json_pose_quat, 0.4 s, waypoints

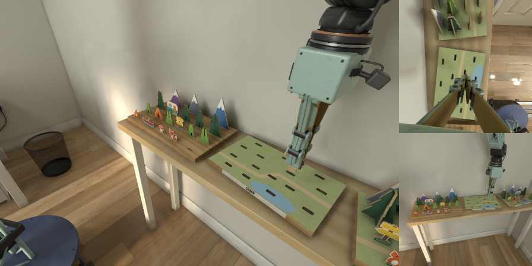R 989 178 882, -2 0 -100, -59 -81 1, 3. Camera 845 -232 1184, -18 82 -54, 98 21 0
{"arm": {"position": [0.989, 0.178, 0.882], "rotation": [0.003, 0.950, -0.311, -0.011], "gripper": 0.003}}

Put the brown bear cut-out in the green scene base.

{"arm": {"position": [0.997, 0.176, 0.852], "rotation": [0.000, 0.950, -0.311, 0.002], "gripper": 0.000}}
